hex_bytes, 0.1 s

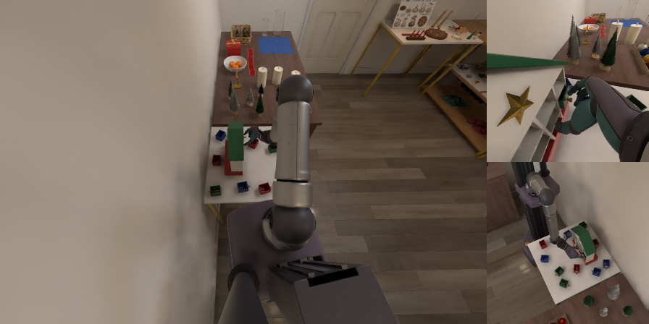R 14 786 612, -64 77 -2, -2 0 100, 44, tips 15 6 124, 15 87 126, 6 44 74, -10 40 64, -21 39 59. Base. Camera 934, 0 87 50, 100 0 0

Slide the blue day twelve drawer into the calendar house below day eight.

80080080080080080089C800800800800800800800800800800800800800800800800800800
